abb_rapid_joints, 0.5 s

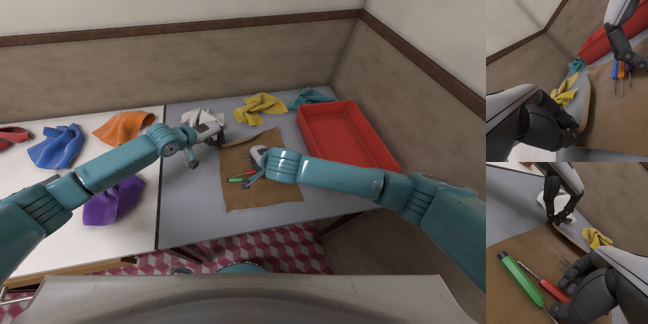R joints 53 27 -78 111 15 -77 67, 455 -47 22, 2 0 -100, 97 24 2, 23, tips 15 28 124, 21 66 126, 4 66 125. L joints 47 34 -61 90 42 -29 9, 565 83 31, 26 -23 -94, -70 63 -35, 0, tips 16 -40 125, 23 -53 126, 4 -49 126. Torso joints 293. Base. Head 0 57. Camera 143 0 554, 54 0 -84, 0 -100 0
T_ROB_R: MoveAbsJ [52.9,27.4,-78.1,110.6,14.8,-77.3,66.9], vmax, fine, tool0;
T_ROB_R: g_MoveTo 23.0;
T_ROB_R: Set_thumb [14.8,27.8,124.4];
T_ROB_R: Set_index [21.5,66.1,125.8];
T_ROB_R: Set_middle [4.1,65.5,125.1];
T_ROB_L: MoveAbsJ [46.9,34.3,-60.7,90.2,42.1,-29.0,9.1], vmax, fine, tool0;
T_ROB_L: g_MoveTo 0.0;
T_ROB_L: Set_thumb [16.0,-39.5,125.4];
T_ROB_L: Set_index [22.6,-52.8,126.4];
T_ROB_L: Set_middle [3.9,-48.8,126.2];
Set_torso [293.0];
Set_base [0.0,0.0,0.0];
Set_head [0.0,57.3];

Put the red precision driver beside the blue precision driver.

T_ROB_R: MoveAbsJ [52.4,27.4,-78.3,109.9,14.2,-76.5,67.0], vmax, fine, tool0;
T_ROB_R: g_MoveTo 22.7;
T_ROB_R: Set_thumb [14.8,29.2,124.4];
T_ROB_R: Set_index [21.5,64.6,125.8];
T_ROB_R: Set_middle [4.1,64.1,125.1];
T_ROB_L: Set_thumb [16.0,-54.6,120.4];
T_ROB_L: Set_index [19.8,-40.1,121.3];
T_ROB_L: Set_middle [4.9,-43.9,123.9];
Set_base [0.0,-0.1,0.0];
